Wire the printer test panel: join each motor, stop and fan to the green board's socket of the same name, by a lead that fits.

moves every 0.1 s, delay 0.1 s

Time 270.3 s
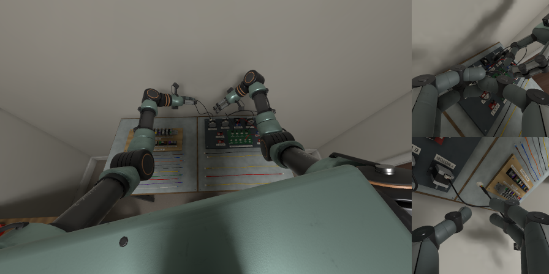C559 R517648381441580498440454435023t500480645i512520646m488520647e563609303 L485638387578547541561456434000t500506629i512497630m488497630e445603283

R484514488497508486500
R486511489498508487500
R487509490498509487500
R488506491499510487500
R488503491500511488500
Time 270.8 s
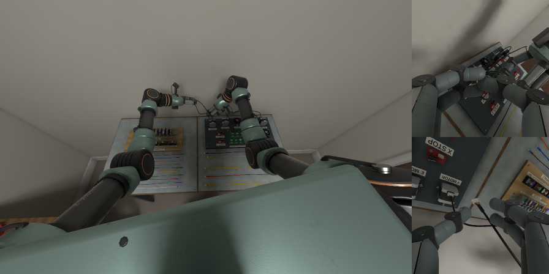C559 R510655376462592501421468447023t500479645i512520646m488520647e550613298 L485638387578547541561456434000t500506629i512497630m488497630e445603283

R489501491501511488500
R490500493501512488500
R492500498501512489500
R492500502502511491500
R494501507501507495500 L500499499
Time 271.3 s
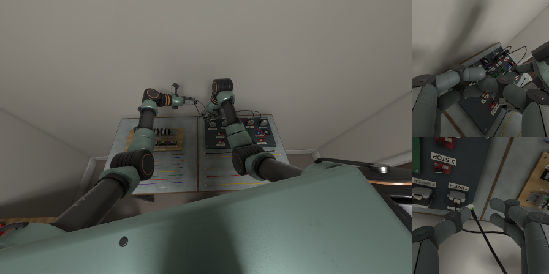C559 R506656374483598508407487465023t500479645i512520646m488520647e538614293 L485638387578547541561456434000t500506629i512497630m488497630e445603283

R497502509
R500503511
R500503510
hold
R499499501501500500500
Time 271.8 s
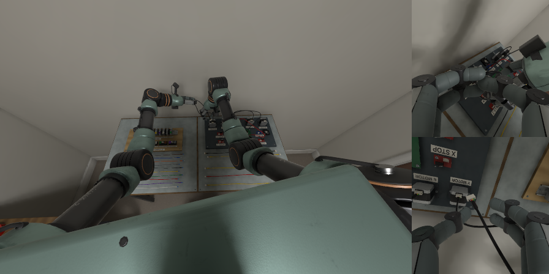C559 R505658379486599509406489469023t500479645i512520646m488520647e535610297 L485638387578547541561456434000t500506629i512497630m488497630e445603283

hold
hold
R501499499
R502500500t500504500i500496500m500496500
R502499501i500495500m500495500
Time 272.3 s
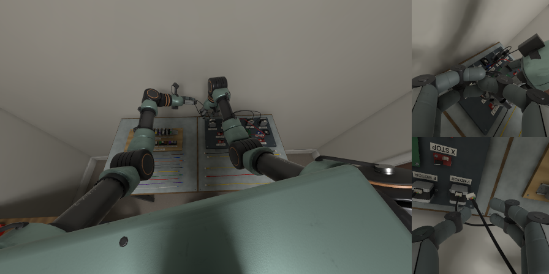C559 R505658380486598510406490469023t500479645i512520646m488520647e535610297 L485638387578547541561456434000t500506629i512497630m488497630e445603283

R501499500t500505500
Rt500505500i500495500m500495500
Rt500504500i500495500m500495500
Rt500504500i500495500m500495500
Rt500504500i500495500m500495500
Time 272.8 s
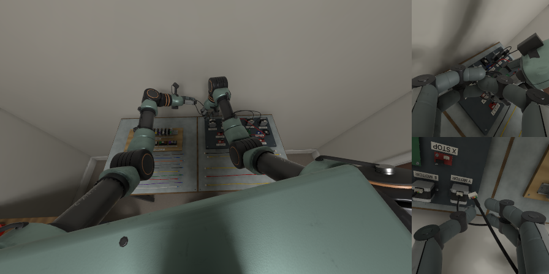C559 R505658380486598510406489468009t500486645i512513647m488513647e536610298 L485638387578547541561456434000t500506629i512497630m488497630e445603283

Rt500504500i500495500m500495500
Rt500504500i500495500m500495500
Rt500504500i500495500m500495500
Rt500504500i500495500m500495500
Rt500505500i500495500m500495500
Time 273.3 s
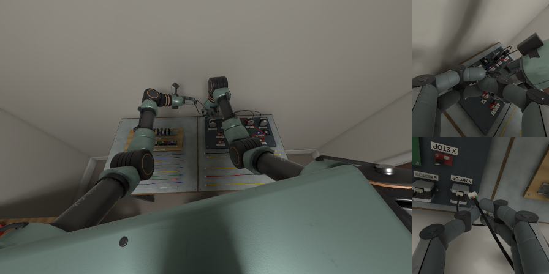C559 R505658380486598510406489468000t500492645i512507647m488506647e536610298 L485638387578547541561456434000t500506629i512497630m488497630e445603283

Rt500505500i500494500m500494500
Rt500506500i500494499
Rt500504498i500495498m500498499
Rt500509496i500491496m500494497
hold
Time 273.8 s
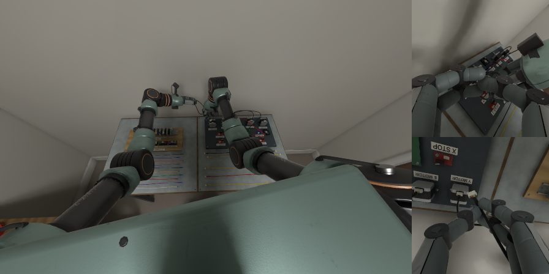C559 R505658380486598510406489468000t500493647i512506649m488502647e536610298 L485638387578547541561456434000t500506629i512497630m488497630e445603283

Rt500507497i500492497m500495498
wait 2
R501498499
hold
Rt500507497
hold
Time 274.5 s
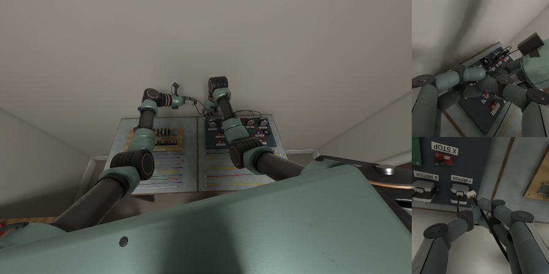C559 R505658380486598510406489468000t500493647i512505648m488501647e536610298 L485638387578547541561456434000t500506629i512497630m488497630e445603283

R500499498
Rt500508497 Lt500488491i500510493m500509493
Lt500499496i500498497m500498497
Ri500492497 Lt500513500i500485500m500485500
Rm500495498 Lt500518502i500480501m500481501
Lt500521504i500478502m500479502
Lt500511502i500484501m500484501
Lt500504500i500495500m500495500
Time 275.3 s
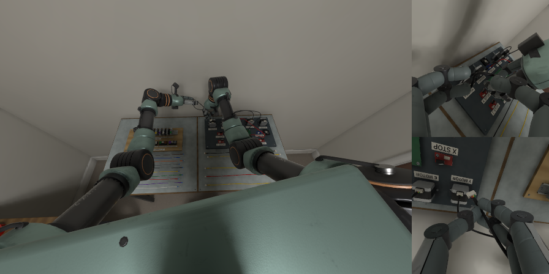C559 R505658380486598510406489468000t500493647i512505648m488501647e536610298 L485638387578547541561456434027t500523631i512478631m488479631e445603283

Lt500499499i500501500m500501500
hold
Rt500509496i500491496
hold
hold
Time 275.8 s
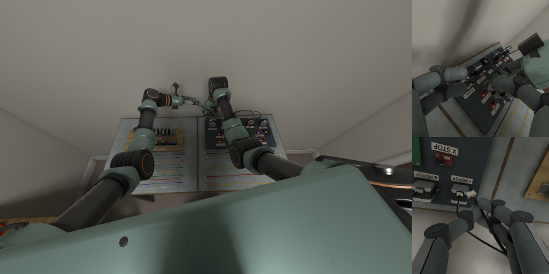C559 R505658380486598510406489468000t500493647i512505648m488501647e536610298 L485638387578547541561456434029t500524630i512477630m488477631e445603283

L499498498
L499498497
L496496496
R500497499 L492494494
R500494499 L487490492
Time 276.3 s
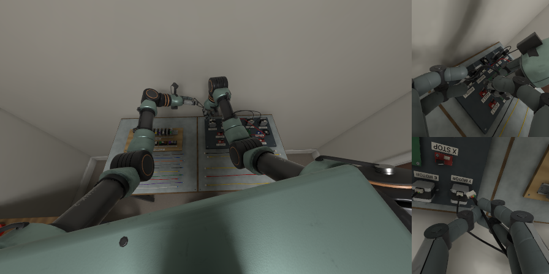C559 R505658380486598510406489468000t500494647i512505648m488501647e536610297 L484637387578547541561456434029t500523630i512477630m488477631e445603283

R500490499 L482488489
R500486498t500508497 L479487487
R500481499t500507497i500493497m500496498 L479486487
R500482499 L484489489
L492493494
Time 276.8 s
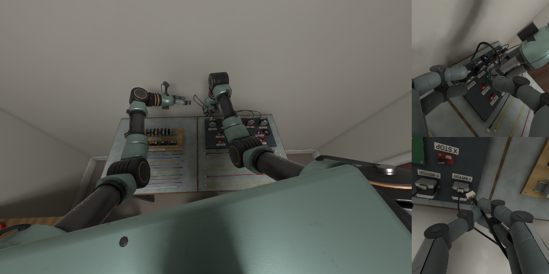C559 R505652380486598510406490468000t500493647i512505648m488501647e535610298 L475631382578547542562456435029t500523630i512477630m488477631e441608278

hold
hold
hold
hold
hold
R500494498 L486502483504501506500
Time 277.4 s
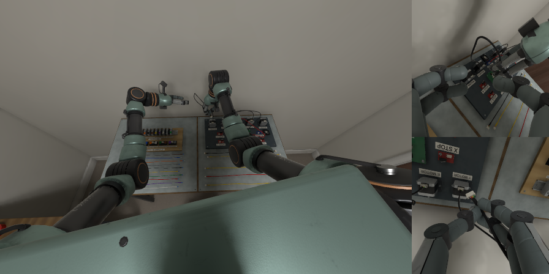C559 R505650380486598510406489468000t500493647i512505648m488501647e535609299 L474631381578547541561456434029t500523630i512477630m488477631e440609278

R500490498 L472506466507502513500
R500487498 L464508455508502517500
R500486498 L466505454508502517500
R500483499 L469505458507501515500
R500481500 L472506462507501514500
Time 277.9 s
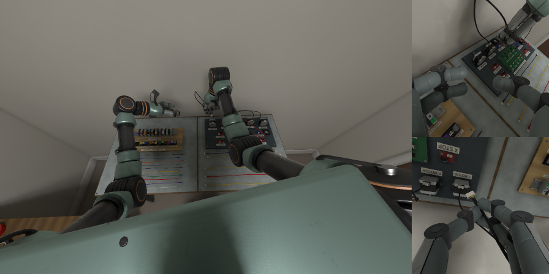C559 R505646380486598510406489468000t500493647i512505648m488501647e535608299 L461634366568558545567477429029t500523630i512477630m488477631e437619263

R500478500 L473505463506502514500
R501478499 L476504463506503514500
R500485498 L486501476504502509500
L495500490
hold
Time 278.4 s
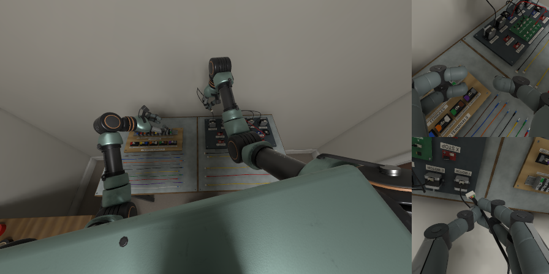C559 R505637380486598510406490468000t500493647i512505648m488501647e534606302 L448636349555567550568500426029t500523630i512477630m488477631e432626246

hold
hold
R501499499
hold
R502499498 L501499499
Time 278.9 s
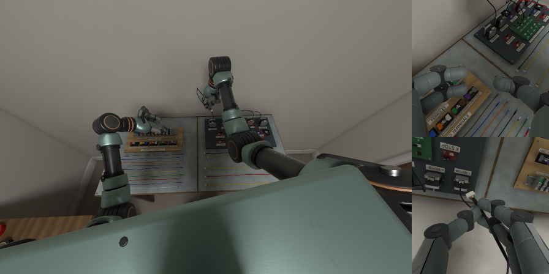C559 R505637380486598510406489468000t500493647i512505648m488501647e534606302 L448636348555567550567500426029t500523630i512477630m488477631e431626246

hold
L501499500
hold
L501499499
R510503501501503501500
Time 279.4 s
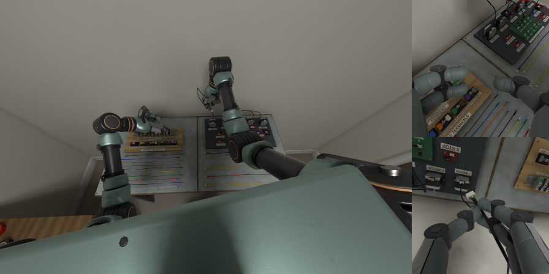C559 R505637380486598510406489468000t500493647i512505648m488501647e534606302 L448636349555567550567500426029t500523630i512477630m488477631e431626246

R529511504503507504500
R545517505504511507500
R552518504505512508500
R553514501506512508500
R552509498507511507500
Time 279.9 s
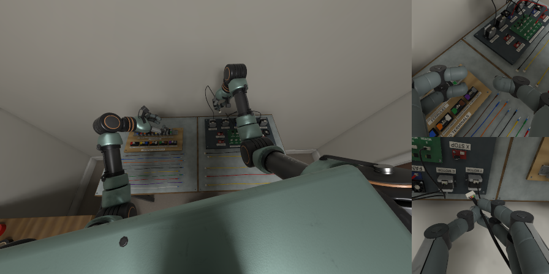C559 R521643382480596517403483481000t500493647i512505648m488501647e549613299 L448636349555567550567500426029t500523630i512477630m488477631e432626246

R552504493507511507500
R552500488507510508500
R548499482507509510500
R542501474506507513500
R529513476504506513500
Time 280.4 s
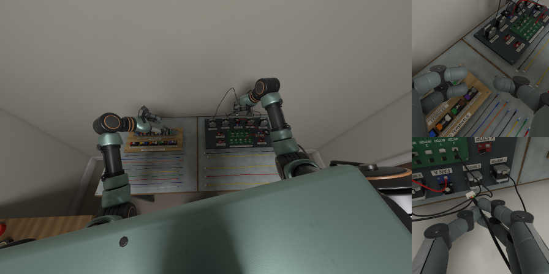C559 R547645379471590533404471496000t500494647i512505648m488501647e581618285 L448636349555567550567500426029t500523630i512477630m488477631e432626246

R515532487503505511500
R503547497503505508500
R499553500503505505500
R499550498503505503500
R501546495502505502500
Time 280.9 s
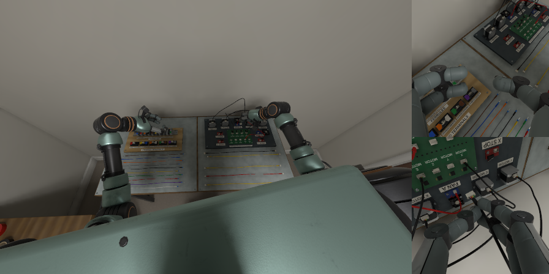C559 R554662374460581542411455503000t500494647i512505648m488501647e594618271 L448636349555567550567500426029t500523630i512477630m488477631e431626247

R502541495502503501500i500492497
R501535500501502500500i500493497
R500524503
R499510502
hold
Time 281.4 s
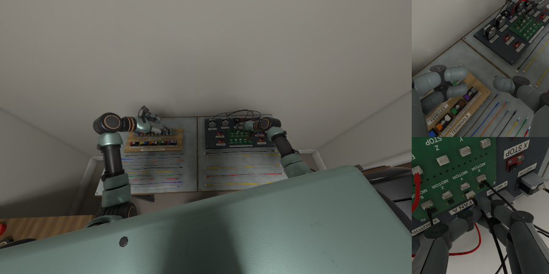C559 R555683374460580546412453506000t500493647i512505648m488501647e587622269 L448636349555567550568500426029t500523630i512477630m488477631e431626247

hold
hold
hold
hold
hold
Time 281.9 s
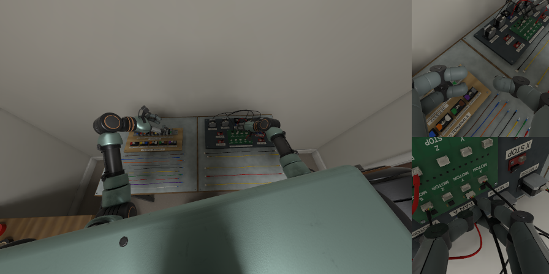C559 R555683374461580546412453506000t500493647i512505648m488501647e587622269 L448636349555567550567500426029t500523630i512477630m488477631e431626247

R499499500
hold
hold
hold
R500503498501503500500
R499506497502505500500
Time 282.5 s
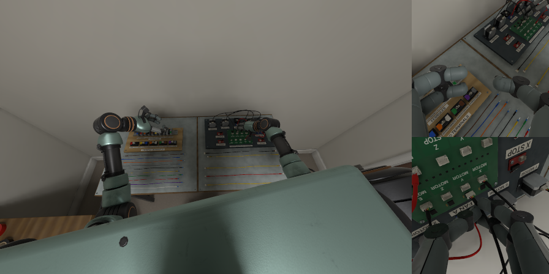C559 R555683374461580546412453507000t500494647i512505648m488501647e586622269 L448636349555567550567500426029t500523630i512477630m488477631e431626247

R499507497
R499505499
R500504499
R500502499
hold
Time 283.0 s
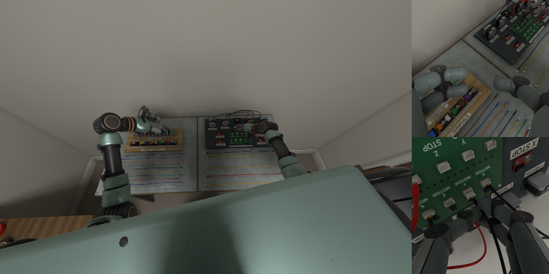C559 R555686374463579549412453509000t500494647i512505648m488501647e585623268 L448636349555567550567500426029t500523630i512477630m488477631e431626247

hold
R501503499t500508497i500491497m500495498
R501504499t500512494i500488495m500492496
R502505498t500513494m500491496
R502506497t500513493i500487494m500490495
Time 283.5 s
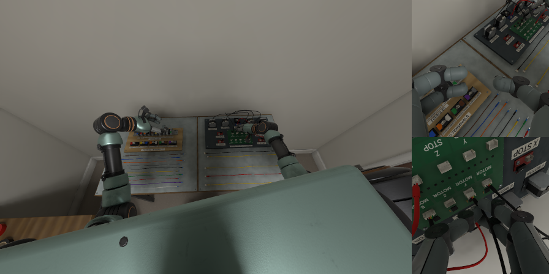C559 R555687374463579549412453509000t500495646i512505648m488501647e585623268 L448636349555567550567500426029t500523630i512477630m488477631e431626247

R502506497t500513493i500486493
R502507498t500514493i500485493m500489495
Rt500514493
hold
Rt500515492i500483492m500488494
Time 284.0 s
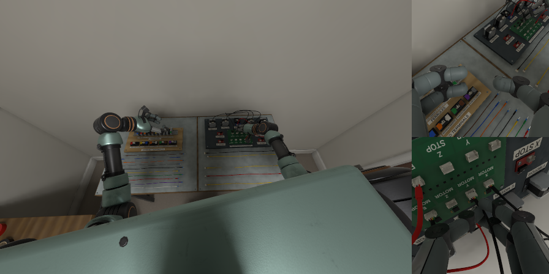C559 R555687374462578550413452509000t500496645i512506648m488501647e585623269 L448636349555567550567500426029t500523630i512477630m488477631e432626248

Rt500516491i500482492m500487493
Rt500517491m500486493
Ri500481491
Rt500518490i500480491m500486493
R502507497t500519489i500480490m500485492
R502509497i500479490
R502511497t500520488m500484491
R502511497t500520488i500478489m500483491
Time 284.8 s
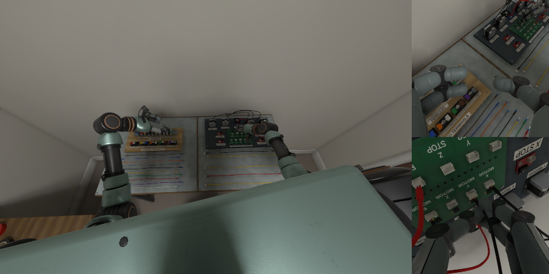C559 R556688374462578550413452509000t500497645i512506648m488500647e585623269 L448636349555567550567500426029t500523630i512477630m488477631e432626248

hold
Rt500521487i500476488m500482490
hold
hold
Rt500523486i500474487m500481489
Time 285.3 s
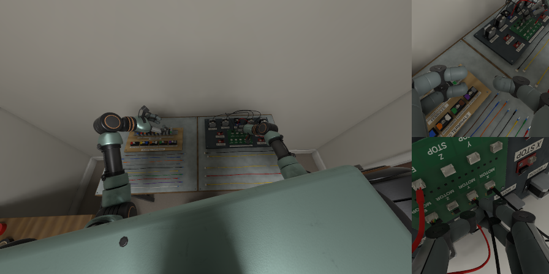C559 R556688375462578550413452509000t500498644i512506648m488500646e585623269 L448636350555567550567500426029t500523630i512477630m488477631e432626248

Rt500523485i500473486m500480488
R503511498t500524485
R503513498
R503513498
hold
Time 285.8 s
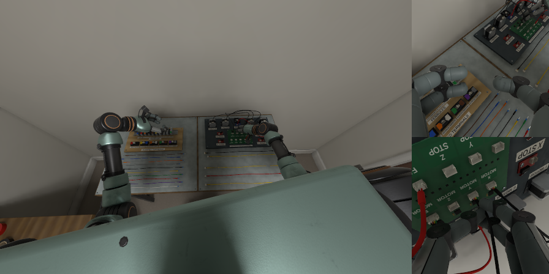C559 R556689375462578550413452509000t500500644i512507648m488499646e585623269 L448636350555567550567500426029t500523630i512477630m488477631e432626248

hold
hold
R501504498t500517489i500476488m500484491
R500499499t500514492i500479490m500487493
R500496500t500512494i500481492m500489495
R500493500t500510495i500483493m500490496
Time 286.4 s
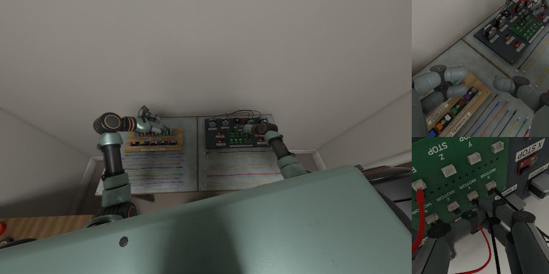C559 R555689374462579549413452509000t500500644i512506648m488499646e585623269 L448636349555567550567500426029t500523630i512477630m488477631e432626248

Rt500509495i500485493m500491496
Rt500509495i500486493
Rt500509495i500487494m500492496
R500496500t500508496i500488495
R500496500m500493496
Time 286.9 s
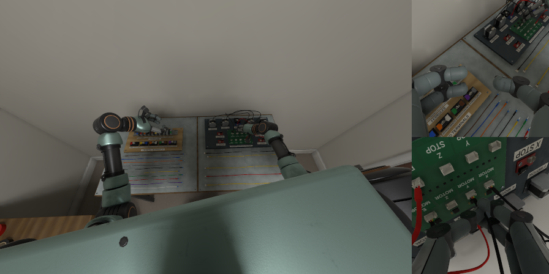C559 R555688374463579549412453510000t500498645i512504648m488500647e585623268 L448636349555567550567500426029t500523630i512477630m488477631e431626247

R500499499500500500500
hold
hold
hold
hold
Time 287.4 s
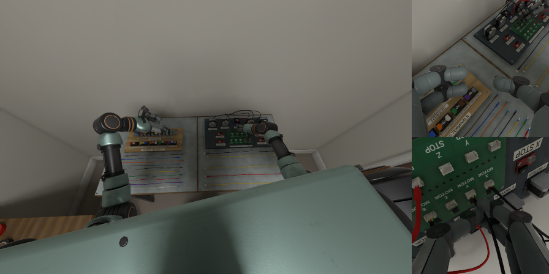C559 R555688374463579549412453510000t500498645i512504649m488500646e585623268 L448636349555567550567500426029t500523630i512477630m488477631e431626247

Rt500504497i500493496m500497498
Rt500494499i500503497m500507499
Rt500485500i500512498m500516500
Rt500484501i500514498m500516500
Rt500485501i500514499
Rt500493501i500507501
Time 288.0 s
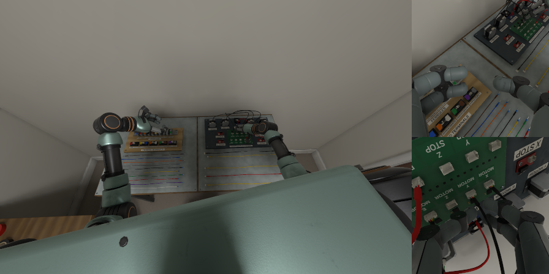C559 R555688374463579549412453510011t500485645i512514646m488513646e585623268 L448636349555567550567500426029t500523630i512477630m488477631e431626247

Rt500498501i500502501
Rt500501500
hold
hold
hold
R500498498
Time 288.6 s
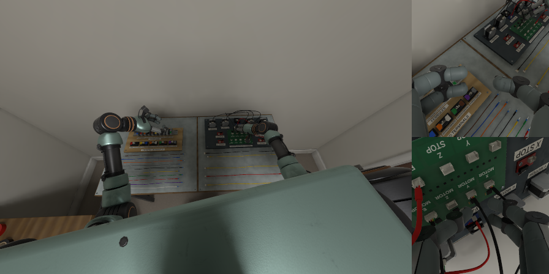C559 R555688374463579548412453510019t500481645i512518647m488517646e585623268 L448636349555567550567500426029t500523630i512477630m488477631e431626247

R498491495501498500500
R497481491501494500500t500497500i500503500m500503500
R497475488500492500500t500493500i500507500m500508500
R496474487500490500500
R497472489500489500500
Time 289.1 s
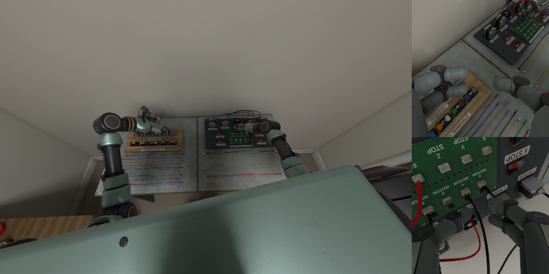C559 R554682371460579546412453504023t500479645i512520647m488519646e588622266 L448636349555567550567500426029t500523630i512477630m488477631e431626247

R497469491500488500500
R498466492500488500500
R498466491500488500500
R501466490500491500500
R503467490
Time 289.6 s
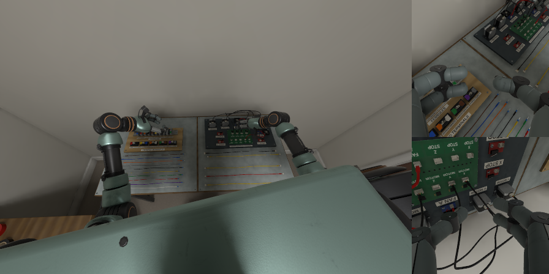C559 R553666366452579537413453486033t500475645i512524647m488525646e598617266 L448636349555567550567500426029t500523630i512477630m488477631e431626247

R503477492
hold
R500498498
hold
R499498500500499500500t500502500i500497500m500498500 Lt500498500i500502500m500503500
